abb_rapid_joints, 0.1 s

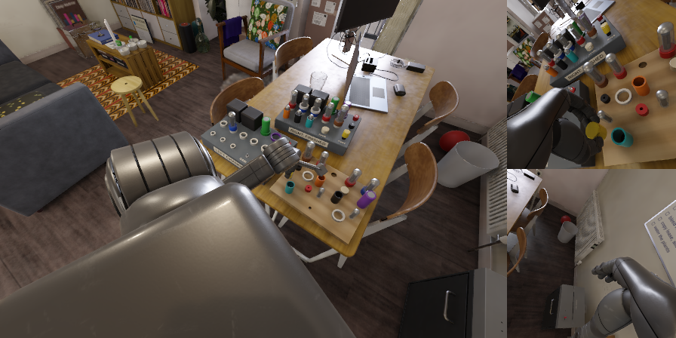R joints 114 38 -75 77 -102 94 -143, 553 -229 1335, 0 0 -100, 100 0 0, 96, tips 15 -12 123, 21 106 124, 4 106 125, -13 107 122, -28 104 102. L joints -9 19 4 128 -2 -89 38, 351 335 869, 0 -1 -100, -83 -56 1, 19, tips 15 -30 124, 24 -63 126, 5 -64 125, -10 -41 58, -21 -40 52. Torso joints 369. Base. Head 58 54. Camera 31 61 1451, 31 49 -81, 85 -53 0
T_ROB_R: MoveAbsJ [114.0,37.9,-75.0,76.5,-101.8,94.0,-143.2], vmax, fine, tool0;
T_ROB_R: g_MoveTo 96.0;
T_ROB_R: Set_thumb [14.9,-12.0,123.1];
T_ROB_R: Set_index [21.1,105.6,124.2];
T_ROB_R: Set_middle [3.9,106.3,125.3];
T_ROB_R: Set_ring [-12.5,106.7,121.6];
T_ROB_R: Set_little [-28.1,104.4,102.2];
T_ROB_L: MoveAbsJ [-9.0,18.8,3.9,127.7,-2.2,-89.0,37.6], vmax, fine, tool0;
T_ROB_L: g_MoveTo 18.7;
T_ROB_L: Set_thumb [15.4,-29.7,123.9];
T_ROB_L: Set_index [23.6,-63.4,125.6];
T_ROB_L: Set_middle [5.5,-63.5,124.8];
T_ROB_L: Set_ring [-9.7,-41.1,57.8];
T_ROB_L: Set_little [-21.2,-39.9,52.5];
Set_torso [369.4];
Set_base [0.0,0.0,0.0];
Set_head [57.8,54.4];

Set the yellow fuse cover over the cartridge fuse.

T_ROB_L: MoveAbsJ [-10.5,20.2,12.2,127.9,-0.6,-90.7,39.1], vmax, fine, tool0;
T_ROB_L: g_MoveTo 4.3;
T_ROB_L: Set_thumb [16.5,-46.9,117.9];
T_ROB_L: Set_index [22.0,-52.9,122.4];
T_ROB_L: Set_middle [5.4,-54.2,121.1];
T_ROB_L: Set_ring [-9.7,-41.7,56.5];
T_ROB_L: Set_little [-21.1,-40.6,51.9];
Set_base [0.1,0.0,0.0];
